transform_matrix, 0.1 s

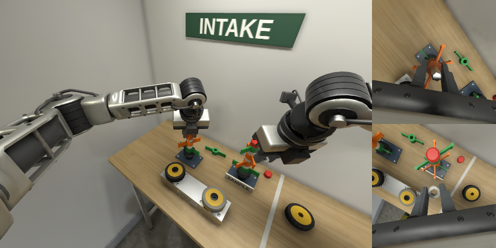R 419 -91 1047, 30 12 -95, 36 -93 0, 23. L 518 135 982, 32 11 -94, 33 -94 0, 27. Base. Camera 123 26 1342, 76 24 -61, 30 -95 0
right matrix: 0.884 0.361 0.298 0.419 0.342 -0.932 0.117 -0.091 0.320 -0.001 -0.948 1.047; gripper: 0.023
left matrix: 0.888 0.330 0.320 0.518 0.311 -0.944 0.110 0.135 0.338 0.002 -0.941 0.982; gripper: 0.027
base: 0.000 0.000 0.000

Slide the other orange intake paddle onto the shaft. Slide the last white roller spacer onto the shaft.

right gripper: 0.000
left matrix: 0.888 0.330 0.320 0.518 0.311 -0.944 0.110 0.135 0.338 0.002 -0.941 0.983; gripper: 0.050
